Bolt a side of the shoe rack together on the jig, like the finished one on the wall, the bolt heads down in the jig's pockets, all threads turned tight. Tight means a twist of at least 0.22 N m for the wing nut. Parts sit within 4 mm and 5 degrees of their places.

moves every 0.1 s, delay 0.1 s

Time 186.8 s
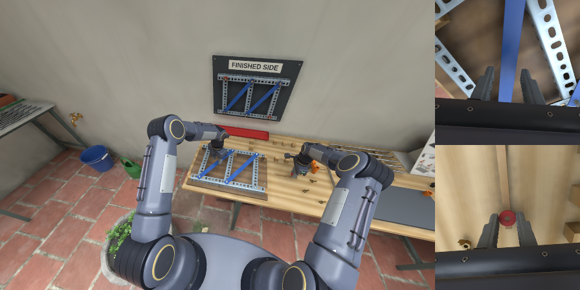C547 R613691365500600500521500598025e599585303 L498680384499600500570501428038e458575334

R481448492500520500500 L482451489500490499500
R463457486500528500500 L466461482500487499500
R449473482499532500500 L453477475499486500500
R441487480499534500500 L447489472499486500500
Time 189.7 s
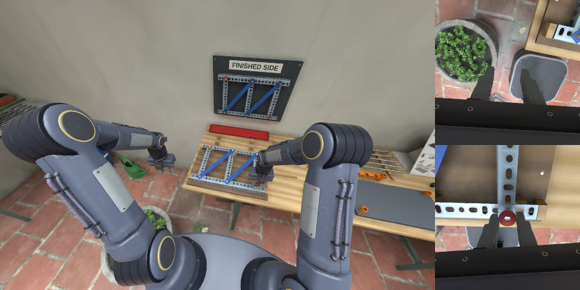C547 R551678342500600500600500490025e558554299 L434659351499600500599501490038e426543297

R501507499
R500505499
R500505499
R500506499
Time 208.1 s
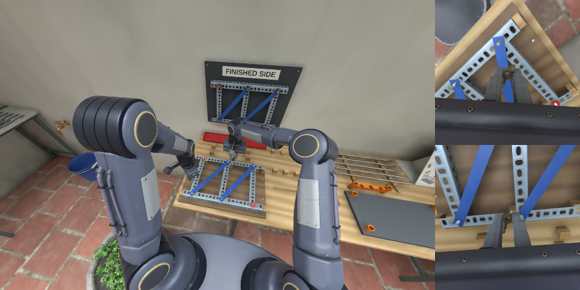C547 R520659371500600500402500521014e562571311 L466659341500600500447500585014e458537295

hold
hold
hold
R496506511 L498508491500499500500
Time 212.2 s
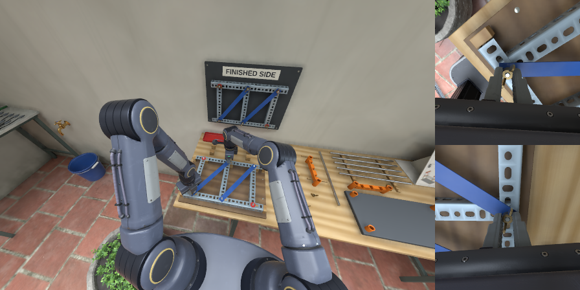C547 R516682385500600500520500598014e545589320 L465682334500600500584500554014e449549314

R500500499500556500500 L500500499500555500500
R500500500500556500500 L500500499500556500500
R500500500500556500500 L500500499500557501500e479508503
R500500500501557500500 L500500499500557501500
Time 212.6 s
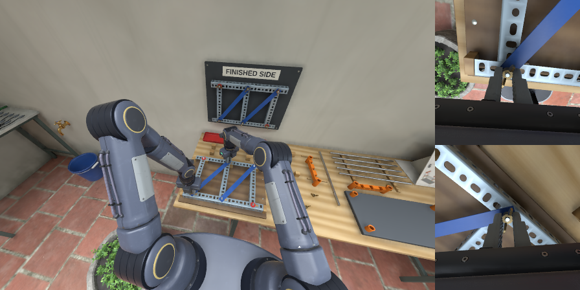C547 R516682385500600500586500550014e540588319 L465682334501600500596499474014e441551315

R500500500501558500500 L500500499500557500500
R500500500501557500500 L500500499500556500500
R501500500501557500500 L500500499500557500500
R501500500501556500500 L500500499500556500500
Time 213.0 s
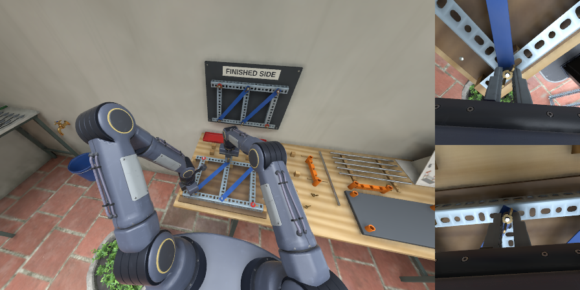C547 R515682385500600500595500469014e536587318 L465682334500600500544500410014e432554316

R501500500501558500500 L500500499500558500500
R501500500500556500500 L500500499501556500500
R501499500500557500500 L500500499501556500500
R501499500501557500500 L500499499500557500500
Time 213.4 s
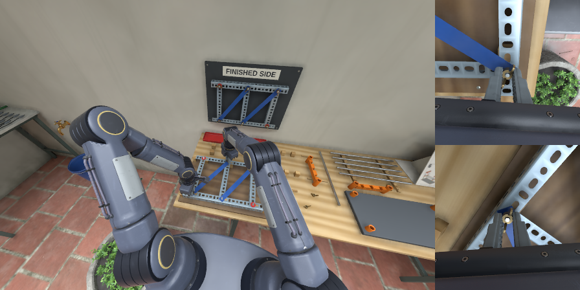C547 R515682385500600500542500409014e532587317 L465682334500600500464500407014e426557316

R501499500501557500500 L500499499500558501500
R501499500501556500500 L500499499501556501500
R501499500501556500500 L500499499500556500500e487510502
R501499500501557500500 L500499499500557500500
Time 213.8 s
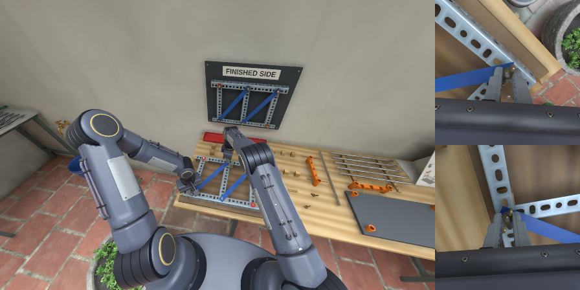C547 R515682385500600500461500408014e527587316 L465682334500600500407500464014e422560317

R501499500500557499500 L500499499500557500500
R501499499500552500510 L500500499500552501510
R501499499501534500506 L500499499500533501506
L500499499500512500500
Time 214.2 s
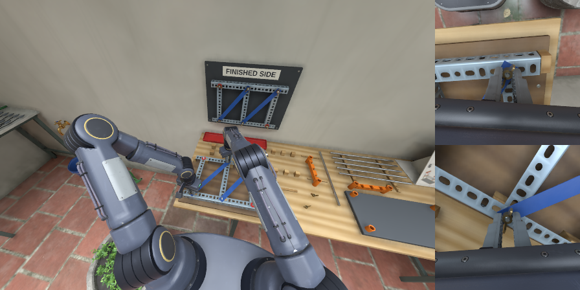C547 R516682385500600499409500458014e523589315 L465682334500600500407500536014e417564317

hold
hold
R501499499500500500500
R501499499500496500526 L501500499500496500526
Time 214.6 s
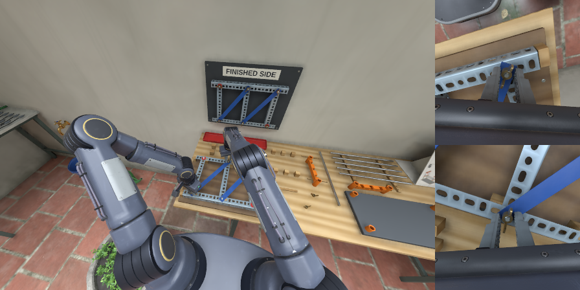C547 R516682385500600500403500477020e523588315 L465682334500600500415500553020e416564317

R501500499500477500500 L501500499500476500500
R501500498500455500500 L501499499500455500500e506496501
R501499498500445500500 L501499499501445500500
R500499499500444500500 L500499498500444500500
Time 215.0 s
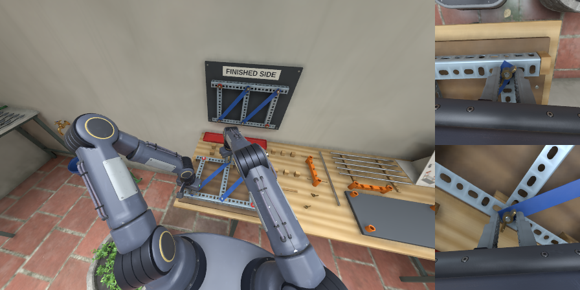C547 R516682385500600500416500446031e524588315 L465682334500600500402500522020e418563317

R501499499500443500500 L501499498500443500500
R501499499500443500500 L501499499500443500500
R501499498500442500500 L501499499500442500500
R501499498500443500500 L501499499500443500500e510495500
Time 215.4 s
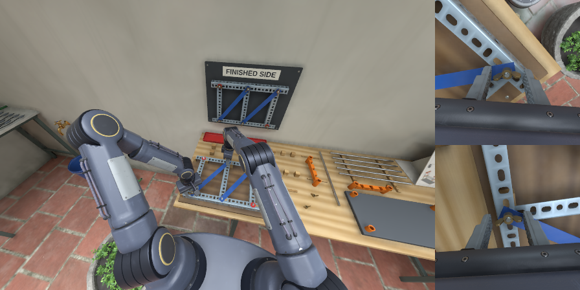C547 R516682385500600500484500401046e529587316 L465682334500600500418501442046e423559317

R500499499500442500500 L501500499500442501500
R500499499500443500500 L500500499500443500500
R501499499500442500500 L500499499500442500500
R501499499500442500500 L501499499500442500500
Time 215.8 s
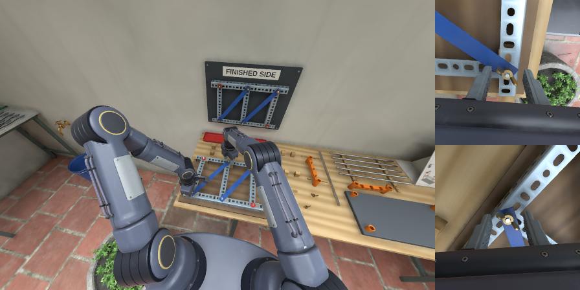C547 R516682385500600500554500416046e533587317 L465682334500600500478500402046e428556316

R501499499500443500500 L501499499500443500500
R500499499500442500500 L501499499500442500500
R501499498500443500500 L501499498500443500500
R501499498500443500500 L501499499500443500500
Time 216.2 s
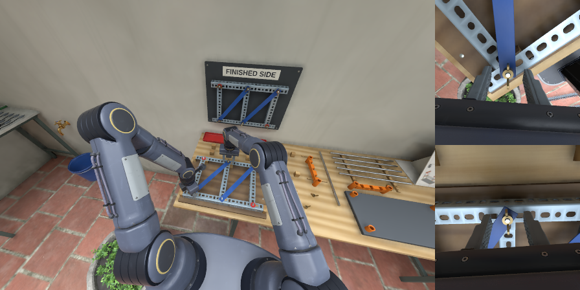C547 R516682385500600500599500486046e538587319 L464682334500600500559500419046e435553316

R501499499500444500500 L500499499500444500500
R500499499500443500500 L500500499500443500500e515497499
R500500499500443500500 L501500499500444500500
R500500499500442500500 L501499499500442500500
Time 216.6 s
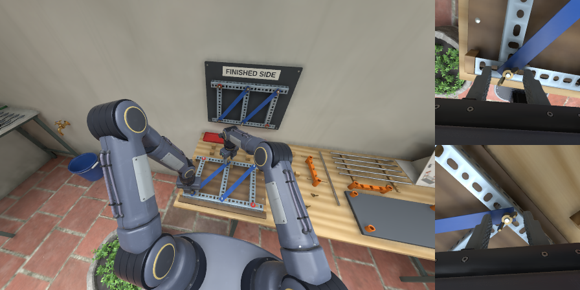C547 R516682385500600500569500572046e542588320 L464682334500600500600500501046e443550315

R501499499500443500500 L501499499500443500500
R501499498500443500500 L500499498500443500500
R500499498501443500500 L500499499500444500500
R501500498501442500460 L500499499500443500460
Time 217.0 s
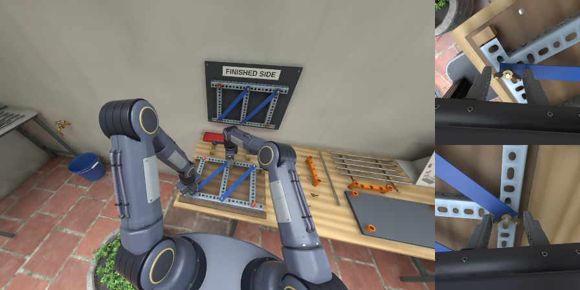C547 R515682385500600500492500600046e546590320 L465682334500600500565500576046e451549314

R501499499500442500460 L501500499500442500460
R500499499500447500460 L501500499500447500460
R500499499500466500500 L500499499500467500500
L500499499501488500462
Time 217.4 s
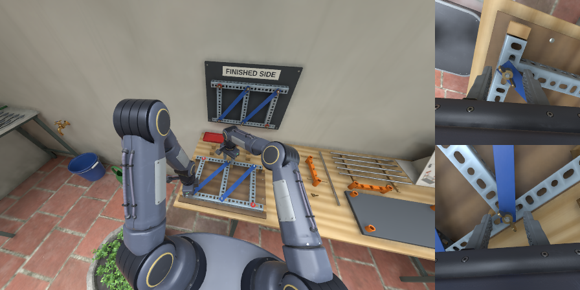C547 R516682385500600500421500562046e549592321 L465682334500600500488500599038e458548313

R500499499500498500468
hold
hold
hold
